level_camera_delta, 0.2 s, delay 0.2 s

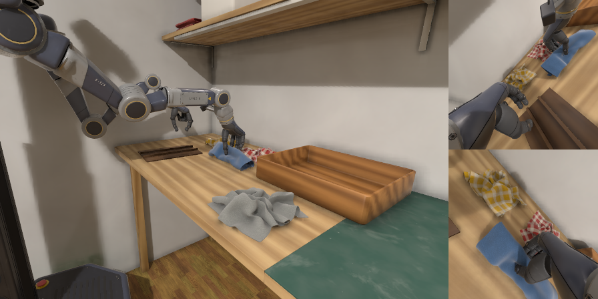R 22 273 955, -11 98 -14, 66 18 73, 8, tips 16 32 125, 22 57 126, 4 55 126, -12 55 121, -28 50 109. L -195 202 1095, 1 100 0, -94 1 -34, 30, tips 15 -24 124, 24 -69 126, 7 -69 125, -10 -40 66, -22 -39 59. Base. Camera 1070, 0 27 96, 100 -1 0

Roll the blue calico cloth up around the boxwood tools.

R508510506499501503492t501520493i498488496m501494497r500499500l500500500 L501500500500500500501t500500500i500500500m500500500r500500500l500500499
